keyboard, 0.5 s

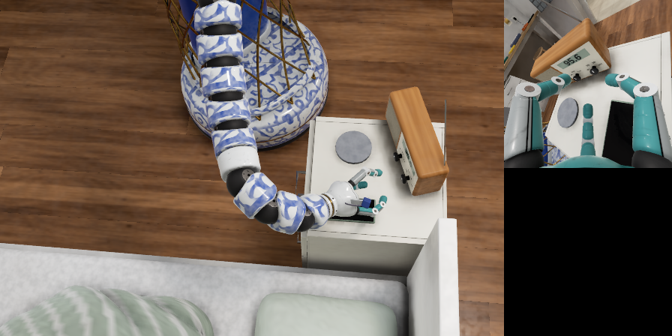R 176 1469 612, 77 43 47, -17 85 -50, 60, tips 0 -38 147, 33 19 147, -33 19 147. Camera 1585, -8 91 42, 100 9 0

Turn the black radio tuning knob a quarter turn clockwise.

> a1 r1 x1
